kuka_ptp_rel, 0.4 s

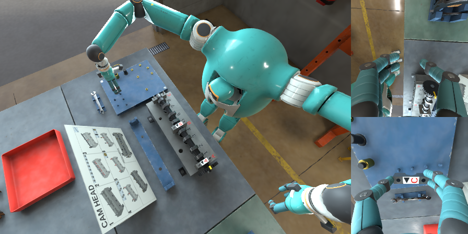R joints 86 94 -83 89 104 -79 -58, 446 -496 78, -1 0 -100, 33 94 0, 66, tips 0 -42 146, 12 37 147, -12 46 147. L joints 132 99 -107 109 -67 94 17, 384 391 228, -1 1 -100, 97 -26 -1, 42, tips 0 31 145, 12 -29 146, -12 -29 147. Torso joints 471. Base. Camera 597 123 822, -29 -29 -91, -68 73 -1

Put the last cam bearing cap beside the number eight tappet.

R: PTP_REL {A1 4.15, A2 2.70, A3 5.81, A4 15.81, A5 0.75, A6 -6.26, A7 -14.22}
R: GRIP(53.1)
R: SET_thumb({thumb_x 0.0, thumb_y -2.8, thumb_z 0.4})
R: SET_index({index_x 0.0, index_y 0.9, index_z 0.0})
R: SET_middle({middle_x 0.0, middle_y 2.0, middle_z 0.3})
L: GRIP(42.5)
